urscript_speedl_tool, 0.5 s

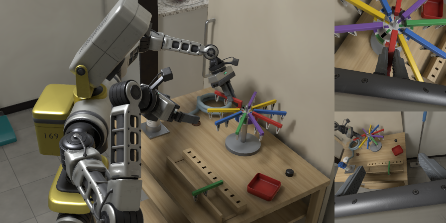R 38 690 1050, 63 55 55, 64 5 -77, 110. L 272 1027 1647, 44 82 -37, -64 0 -77, 11. Base. Camera 1236, 0 55 83, 100 -1 0

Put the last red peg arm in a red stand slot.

speedl(in_tool([0.000, 0.000, 0.000, 0.00, 0.00, 0.00]), a=5) # right
rq_move(0) # right
speedl(in_tool([-0.014, 0.000, 0.019, 0.00, 0.00, 0.00]), a=5) # left
rq_move(255) # left
set_base([0.000, 0.000, 0.000])
